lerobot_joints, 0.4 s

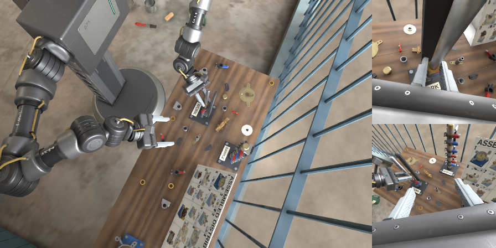R joints 117 66 -103 129 -48 -8 -62, 539 -272 1134, 62 44 -65, 58 -81 0, 80. L joints 97 4 -125 102 -31 -44 -32, 600 -36 921, 67 -36 -65, -47 -88 0, 23. Torso joints 744. Base. Camera 685 -430 2016, -11 23 -97, 91 42 0
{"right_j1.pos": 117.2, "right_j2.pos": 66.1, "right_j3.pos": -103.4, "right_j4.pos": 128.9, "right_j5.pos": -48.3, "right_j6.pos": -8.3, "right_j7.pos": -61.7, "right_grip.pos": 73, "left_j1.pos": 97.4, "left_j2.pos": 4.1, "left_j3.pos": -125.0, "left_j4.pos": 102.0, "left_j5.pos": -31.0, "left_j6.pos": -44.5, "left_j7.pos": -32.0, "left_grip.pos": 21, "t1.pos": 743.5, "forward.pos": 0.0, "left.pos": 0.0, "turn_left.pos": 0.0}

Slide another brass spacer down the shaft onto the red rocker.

{"right_j1.pos": 117.2, "right_j2.pos": 66.0, "right_j3.pos": -103.4, "right_j4.pos": 128.9, "right_j5.pos": -48.3, "right_j6.pos": -8.3, "right_j7.pos": -61.7, "right_grip.pos": 73, "left_j1.pos": 90.4, "left_j2.pos": 5.1, "left_j3.pos": -125.6, "left_j4.pos": 98.2, "left_j5.pos": -24.7, "left_j6.pos": -47.2, "left_j7.pos": -40.5, "left_grip.pos": 16, "t1.pos": 743.5, "forward.pos": 0.0, "left.pos": 0.0, "turn_left.pos": 0.0}
